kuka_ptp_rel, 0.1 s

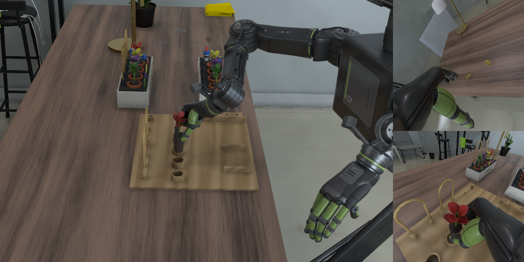R joints 86 42 -103 109 42 -98 163, 536 -240 112, 50 9 -86, 15 -99 -2, 17, tips 15 23 125, 15 66 126, 7 45 65, -10 41 58, -22 40 53. L joints 46 107 -34 128 80 -66 48, 368 423 257, 0 0 -100, -96 -26 0, 96, tips 15 12 123, 21 -106 124, 4 -106 125, -13 -107 122, -28 -104 102. Torso joints 357. Base. Camera 899 1297 1008, -23 -84 -49, -97 24 3

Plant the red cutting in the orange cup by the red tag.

R: PTP_REL {A1 1.33, A2 4.19, A3 0.28, A4 2.89, A5 0.18, A6 0.21, A7 -1.83}
R: GRIP(2.3)
L: PTP_REL {A1 0.01, A2 0.00, A3 0.05, A4 0.04, A5 0.00, A6 -0.06, A7 0.04}
